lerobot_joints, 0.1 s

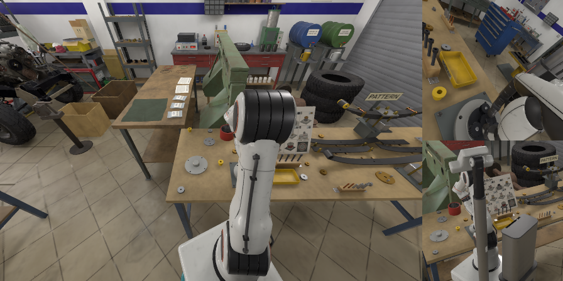R joints 28 17 111 -50 100 123, 364 -261 76, 1 0 -100, -99 -11 -1, 6, tips 21 46 176, 22 85 177, 9 62 105, -14 57 94, -30 56 84. Torso joints 508. Base. Camera 16 121 720, 66 -31 -69, -42 -91 0
{"j1.pos": 27.6, "j2.pos": 17.4, "j3.pos": 111.4, "j4.pos": -50.3, "j5.pos": 100.2, "j6.pos": 123.4, "grip.pos": 5, "thumb_x.pos": 20.8, "thumb_y.pos": 45.7, "thumb_z.pos": 176.4, "index_x.pos": 22.2, "index_y.pos": 84.8, "index_z.pos": 177.4, "middle_x.pos": 8.8, "middle_y.pos": 61.9, "middle_z.pos": 105.0, "ring_x.pos": -14.1, "ring_y.pos": 57.0, "ring_z.pos": 93.6, "little_x.pos": -30.5, "little_y.pos": 55.8, "little_z.pos": 84.0, "t1.pos": 508.4, "forward.pos": 0.0, "left.pos": 0.0, "turn_left.pos": 0.0}

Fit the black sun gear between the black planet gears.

{"j1.pos": 27.6, "j2.pos": 17.4, "j3.pos": 111.5, "j4.pos": -50.4, "j5.pos": 100.1, "j6.pos": 123.5, "grip.pos": 6, "thumb_x.pos": 21.8, "thumb_y.pos": 46.3, "thumb_z.pos": 176.8, "index_x.pos": 21.2, "index_y.pos": 91.3, "index_z.pos": 179.4, "middle_x.pos": 8.3, "middle_y.pos": 61.8, "middle_z.pos": 105.5, "ring_x.pos": -14.1, "ring_y.pos": 57.1, "ring_z.pos": 93.6, "little_x.pos": -30.2, "little_y.pos": 55.8, "little_z.pos": 84.3, "t1.pos": 508.3, "forward.pos": 0.1, "left.pos": 0.2, "turn_left.pos": 0.0}
